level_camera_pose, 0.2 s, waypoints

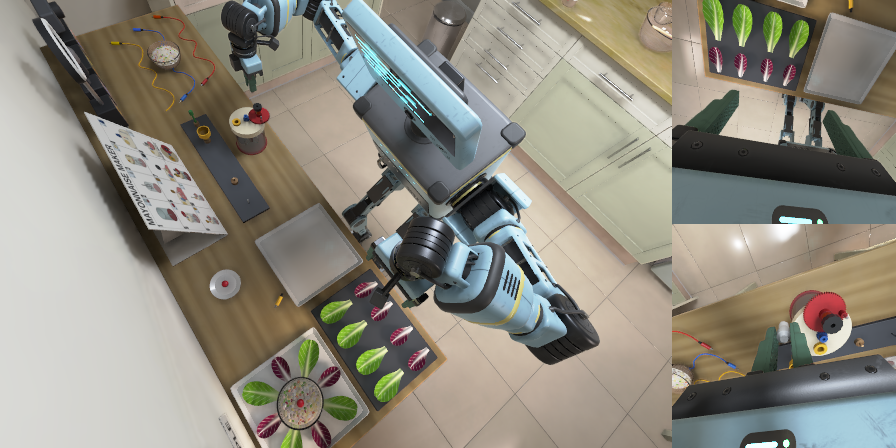R -191 778 792, -1 100 -1, 52 0 -85, 17. L 177 636 147, 0 100 0, -58 0 81, 110. Base. Camera 1819, 9 92 38, 99 -10 0
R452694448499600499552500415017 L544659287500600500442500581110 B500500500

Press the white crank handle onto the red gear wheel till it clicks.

R453692446500600499566500425000
